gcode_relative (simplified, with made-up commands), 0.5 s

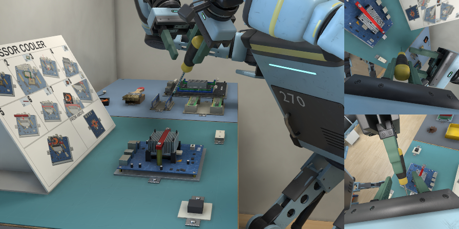R 482 -29 242, 0 71 -70, 100 0 0, 54. L 480 8 247, 0 -66 -75, 1 -75 66, 29. Base. Camera 912 748 348, -43 -86 -28, -89 45 1

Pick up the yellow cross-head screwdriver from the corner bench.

T1 G91 G1 X0.7 Y-108.2 Z18.3
T2 G91 G1 X28.6 Y11.5 Z-1.0 A9.8 B0.4 C18.7 S0.0
